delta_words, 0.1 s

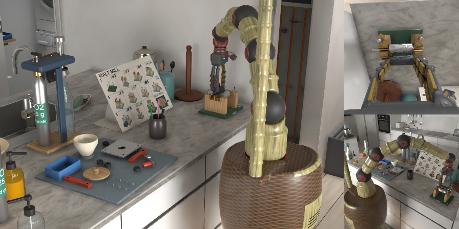R 240 853 2588, 0 100 0, -57 0 -82, 69. Base. Camera 990, 0 36 93, 100 0 0

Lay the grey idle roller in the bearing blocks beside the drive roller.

R down 4 close 10 B500500500
